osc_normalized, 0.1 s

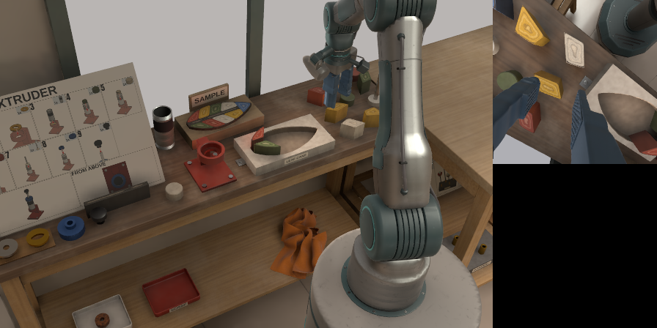R 417 -374 93, -2 0 -100, 6 100 0, 50. Base. Camera -193 740 1049, 45 -56 -69, -77 -64 2

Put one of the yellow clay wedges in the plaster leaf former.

[-0.013, -0.047, -0.021, 0.007, -0.004, 0.166, -0.10, 0.000, 0.000, 0.000]
